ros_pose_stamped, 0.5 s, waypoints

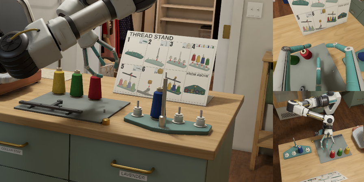R 595 -246 1053, 58 -27 -77, -70 -65 -30, 62, tips 0 -37 199, 33 19 199, -32 19 199. Base. Camera -1027 -906 1414, 92 30 -25, 32 -94 6
pose: {position: {x: 0.5953, y: -0.2461, z: 1.0527}, orientation: {x: -0.842, y: 0.420, z: -0.339, w: 0.010}}
gripper: {position: 0.0623}
thumb: {thumb_x: 0.0000, thumb_y: -0.0374, thumb_z: 0.1993}
index: {index_x: 0.0328, index_y: 0.0189, index_z: 0.1994}
middle: {middle_x: -0.0323, middle_y: 0.0190, middle_z: 0.1991}
base: {forward: 0.0000, left: 0.0000, turn_left: 0.000}

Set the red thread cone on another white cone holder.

pose: {position: {x: 0.6232, y: -0.1894, z: 1.0554}, orientation: {x: -0.941, y: 0.249, z: -0.222, w: 0.057}}
gripper: {position: 0.0621}
thumb: {thumb_x: 0.0000, thumb_y: -0.0376, thumb_z: 0.1994}
index: {index_x: 0.0329, index_y: 0.0189, index_z: 0.1994}
middle: {middle_x: -0.0323, middle_y: 0.0191, middle_z: 0.1990}
base: {forward: 0.0000, left: -0.0001, turn_left: 0.000}
